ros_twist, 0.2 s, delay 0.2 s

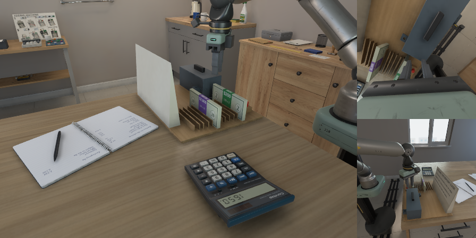R 462 -261 112, 1 0 -100, -80 -60 -1, 26. Base. Camera 913 376 350, -37 -79 -49, -90 44 -1

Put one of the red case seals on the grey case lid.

twist: {linear: {x: -0.019, y: 0.103, z: -0.030}, angular: {x: -0.01, y: 0.00, z: 0.70}}
gripper: {position: 0.026}
cmd_vel: {linear: {x: 0.000, y: 0.000}, angular: {z: 0.00}}
